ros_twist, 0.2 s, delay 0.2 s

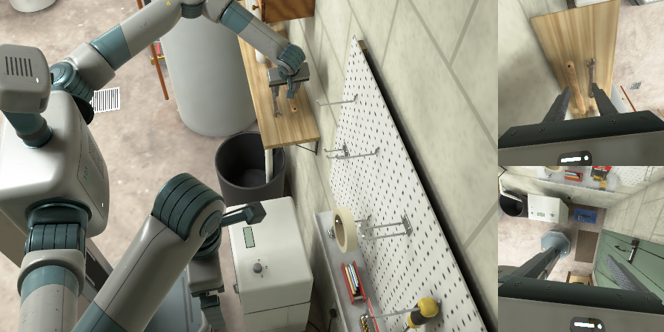R 400 -422 531, 0 0 -100, 0 -100 0, 128. L 706 379 96, 4 39 -92, -100 2 -4, 54. Camera 453 -726 1308, 5 56 -83, 98 -17 -5

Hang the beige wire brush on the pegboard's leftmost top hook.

right_twist: {linear: {x: -0.002, y: 0.000, z: -0.001}, angular: {x: 0.00, y: 0.00, z: 0.00}}
right_gripper: {position: 0.128}
left_twist: {linear: {x: 0.003, y: 0.002, z: -0.006}, angular: {x: -0.01, y: -0.01, z: 0.01}}
left_gripper: {position: 0.054}
